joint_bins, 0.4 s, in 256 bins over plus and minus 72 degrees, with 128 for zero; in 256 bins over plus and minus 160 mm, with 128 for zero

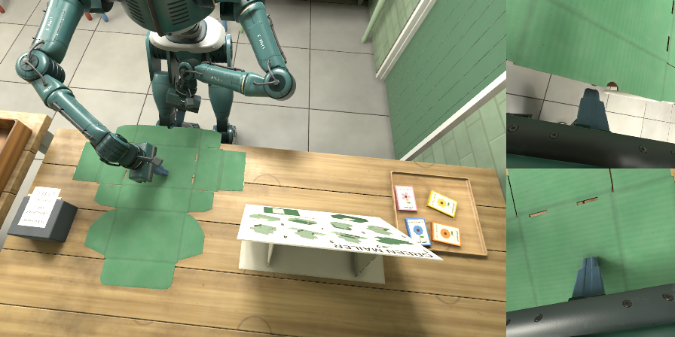R joints 77 13 -91 66 97 -69 -42, 522 17 18, -9 34 -94, 100 4 -8, 0. L joints 65 31 -109 134 19 -78 119, 318 24 -8, 48 -29 -83, 0 -94 33, 0. Torso joints 334. Base. Camera 847 316 829, -40 -1 -91, -6 100 2

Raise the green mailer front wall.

128 128 128 128 128 128 128 0 133 130 133 128 136 130 124 0 128 128 128 128
